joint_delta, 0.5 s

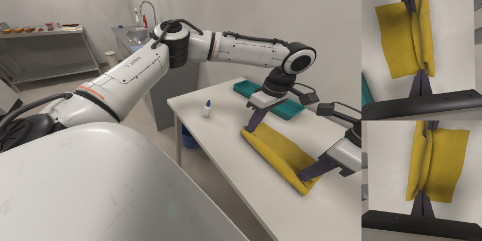R joints 120 15 -125 86 -57 68 -20, 493 -78 24, 0 1 -100, 97 -25 0, 2. L joints 105 21 -105 74 105 -85 -54, 543 115 32, 1 0 -100, -97 25 -1, 2. Torso joints 276. Base. Camera 124 61 388, 48 53 -70, 75 -67 0

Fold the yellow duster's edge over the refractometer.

R499497498501496498504514 L488499498499494508501514 B500500500
